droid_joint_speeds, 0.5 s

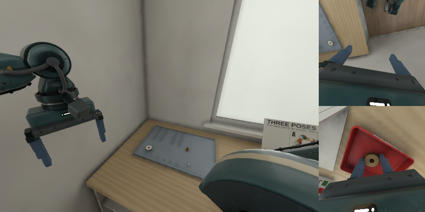R joints 62 129 -117 119 79 -39 16, 66 -534 20, 0 -2 -100, 40 92 -2, 44. L joints 110 2 -83 78 -71 102 -100, 412 -65 356, 0 0 -100, 0 100 0, 110. Torso joints 393. Base. Camera 98 -62 576, 68 -62 -40, -67 -74 0

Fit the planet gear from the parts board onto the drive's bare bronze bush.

[-0.04, 0.06, 0.09, 0.04, 0.06, -0.05, -0.05, 0.59, 0.00, 0.00, 0.00, 0.00, 0.00, 0.00, 0.00, 0.00, 0.000, 0.000, 0.000, 0.000]
